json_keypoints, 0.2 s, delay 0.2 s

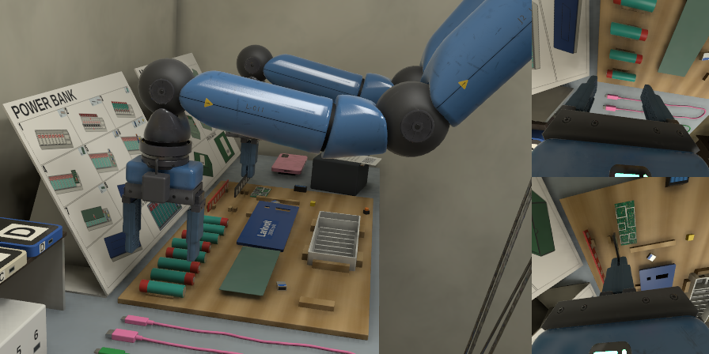R 593 -197 72, 0 0 -100, -100 0 0, 2. L 621 279 83, 0 0 -100, -100 1 0, 78. Base. Camera 359 1089 435, 14 -95 -28, -98 -17 7
{"right": {"points": [593.4, -197.3, 191.8, 604.4, -197.0, 71.8, 582.4, -196.9, 71.8]}, "left": {"points": [620.6, 279.7, 203.2, 571.9, 279.8, 83.1, 669.9, 279.1, 83.3]}, "base": [0.0, 0.0, 0.000]}

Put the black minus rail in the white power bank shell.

{"right": {"points": [523.6, -145.7, 193.4, 533.5, -143.7, 73.4, 513.4, -143.6, 73.4]}, "left": {"points": [620.5, 279.8, 203.3, 571.8, 279.9, 83.2, 669.8, 279.2, 83.5]}, "base": [-0.2, 0.0, 0.000]}
